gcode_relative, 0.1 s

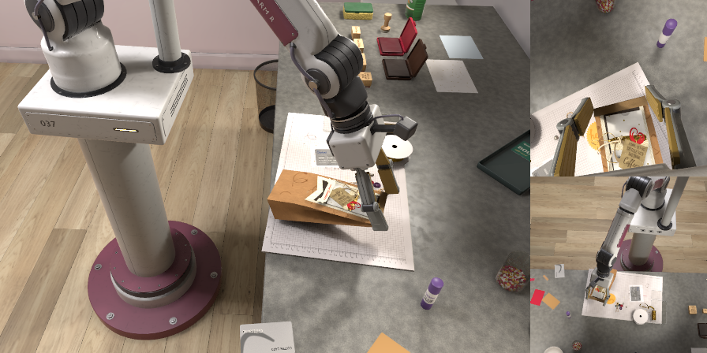R 293 655 846, 13 44 -89, 96 -28 0, 83. Camera 840 508 1444, -70 -9 -71, -12 99 0

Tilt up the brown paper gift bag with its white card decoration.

G91 G1 X0.0 Y-4.1 Z14.8 A4.5 B-2.0 C-0.8 S82.4
